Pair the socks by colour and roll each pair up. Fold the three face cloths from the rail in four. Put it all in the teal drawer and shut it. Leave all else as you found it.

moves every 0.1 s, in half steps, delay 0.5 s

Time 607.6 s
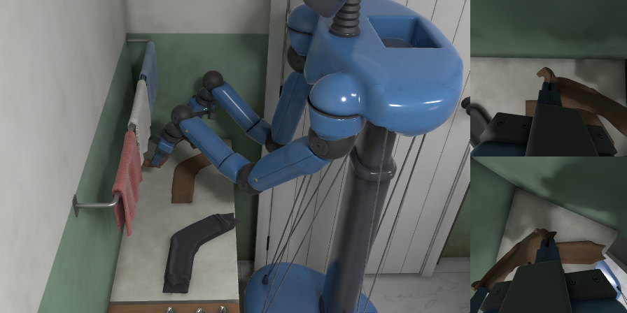C538 R467777653464592513578523558004e547765611 L438776595454589507515500599004e521744537

R507528497501500493500 L507530497500500494500
R516524496500500494500 L516526496500498494500
R527522491500500494500 L527522491500496494500
R537522489499500492500 L537520489499496492500
R542520487497498493500 L542520487499494492500
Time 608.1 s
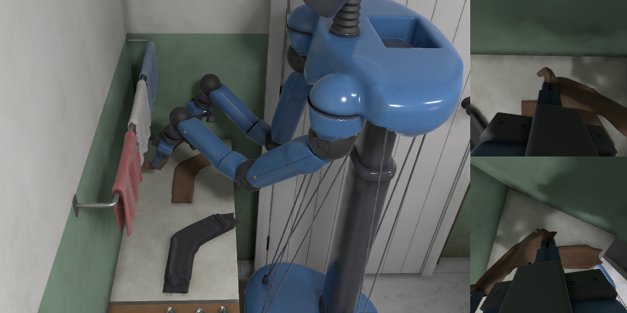C538 R467782655469594516579517558004e547765611 L438781597457590507515500599004e520743538

R546520485497498493500 L544520486499492492500
R542520487497500493500 L542520487500494494500
R538522488499500492500 L538522488500494494500
R533524491499500492500 L533524491500494494500
R529524492499500492500 L529524492498494494500
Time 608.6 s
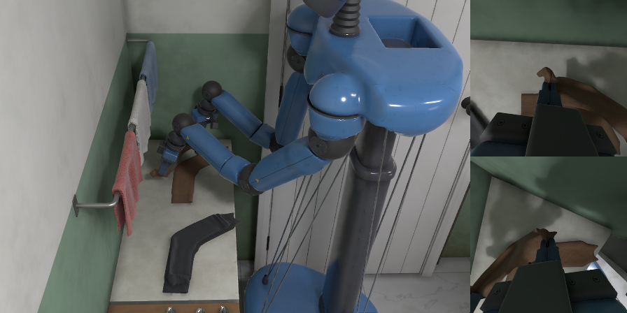C538 R474789653475596515580512558004e551766609 L445788595463593505512500599004e522745537

R527524491499498492500 L527526493498494496500
R525526492499498492500 L527528491500494496500
R525528492500500494500 L525526492500494496500
R525526492500500494500 L525526492500496496500
R523524493499500492500 L523524493500496496500
